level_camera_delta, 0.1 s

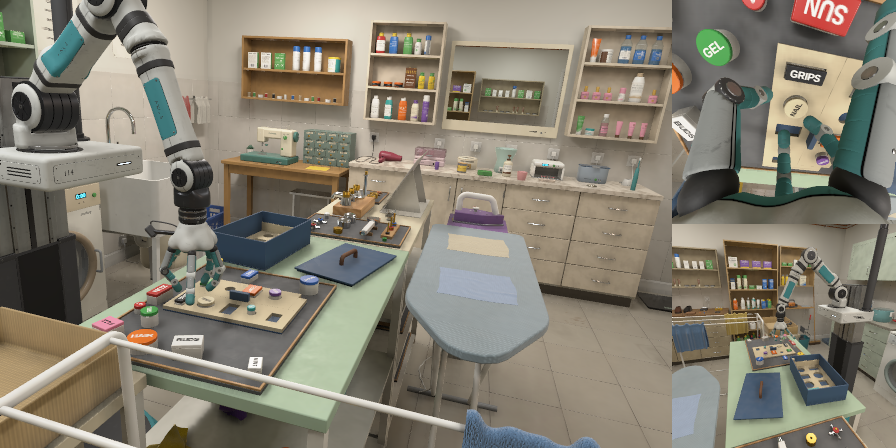R -297 440 980, 0 100 0, 86 0 51, 53, tips 0 -35 146, 112 -36 130, 20 28 146, -20 28 146, -110 -36 132. Base. Camera 519, 2 27 96, 100 -7 0

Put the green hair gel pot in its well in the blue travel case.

R475495476500484500501t500501500i501500499m500500500r500500500l498500498 B500500500
